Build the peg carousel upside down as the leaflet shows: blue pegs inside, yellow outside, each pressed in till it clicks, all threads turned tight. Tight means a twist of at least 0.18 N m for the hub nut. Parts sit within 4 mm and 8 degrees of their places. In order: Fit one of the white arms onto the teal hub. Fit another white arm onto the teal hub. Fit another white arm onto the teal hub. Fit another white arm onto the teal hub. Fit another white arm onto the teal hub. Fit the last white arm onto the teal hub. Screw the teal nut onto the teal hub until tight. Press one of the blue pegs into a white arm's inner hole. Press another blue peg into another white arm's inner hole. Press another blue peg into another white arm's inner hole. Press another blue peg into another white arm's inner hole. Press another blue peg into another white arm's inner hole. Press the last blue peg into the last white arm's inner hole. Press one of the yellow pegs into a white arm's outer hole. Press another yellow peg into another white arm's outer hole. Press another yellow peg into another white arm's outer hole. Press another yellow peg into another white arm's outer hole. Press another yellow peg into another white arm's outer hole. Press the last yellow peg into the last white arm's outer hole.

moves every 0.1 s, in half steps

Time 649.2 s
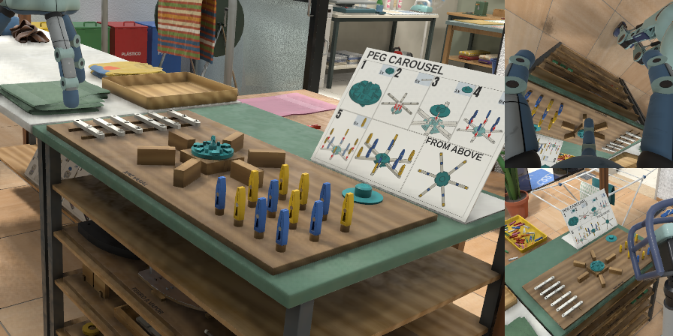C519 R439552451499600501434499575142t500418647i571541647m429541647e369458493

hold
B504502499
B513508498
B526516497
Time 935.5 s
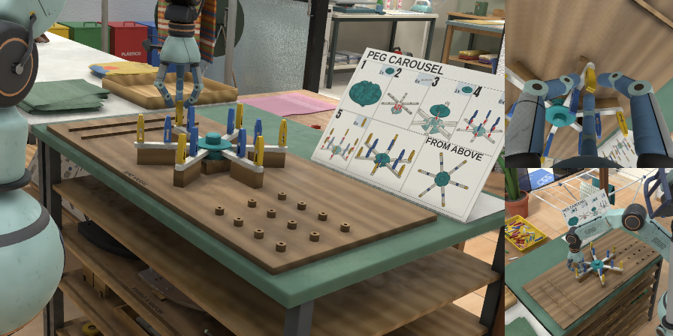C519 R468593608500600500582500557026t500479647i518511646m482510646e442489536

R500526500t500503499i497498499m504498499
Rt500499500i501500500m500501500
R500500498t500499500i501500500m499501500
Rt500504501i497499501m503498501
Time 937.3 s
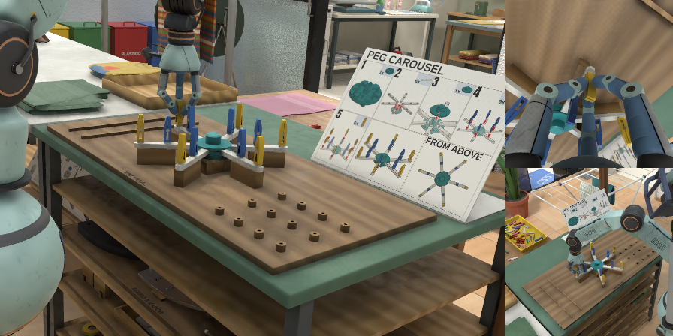C519 R468597608500600500582500557011t500490646i513506647m486507647e442490537

R498500498500498500500
R496500496500494500500
R494500496500492500500
R494500496500494500500
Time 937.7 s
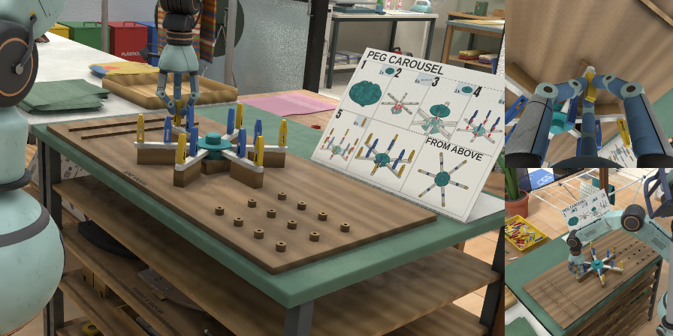C519 R467597608500600500580500560011t500490646i513506647m486507647e442489536

R494500496500494500500
R494500496500494500500
R496500498500496500500
hold
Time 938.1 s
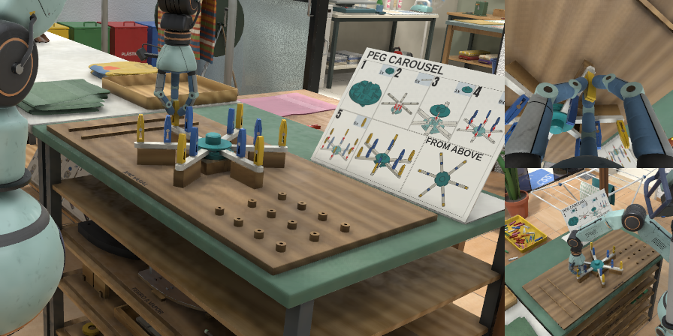C519 R466597607500600500578500563011t500489646i513507647m486507647e442489536

hold
Rt500503499i495498498m505498498
Rt500500499i499500500m501500500
Rt500498500i502501500m498501500
Rt500496500i503502500m497502500
Rt500488500i508505499m492505499
hold
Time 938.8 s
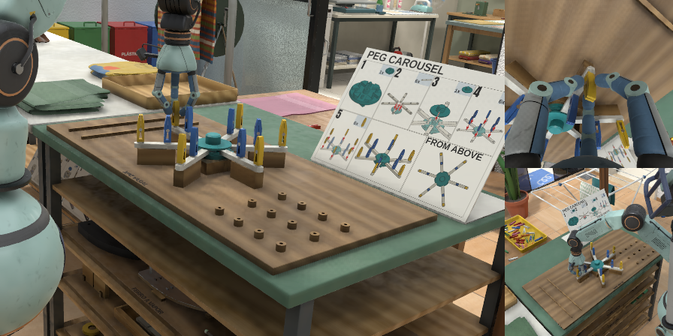C519 R466596607500600500578500563025t500481646i518510646m481510646e442489536

Rt500493500i504503500m497502500
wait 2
Rm501500500
R500488500
R500468500
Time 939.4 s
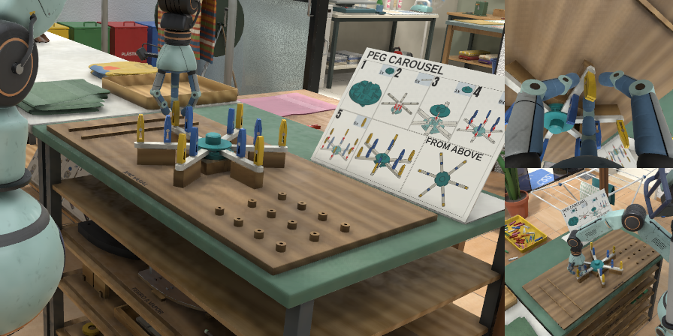C519 R466596607500600500578500563031t500477646i521512647m479512647e442488535

R502444500500506500500
R504426500500514500500
R524434503500528500500
R556456509500546500500
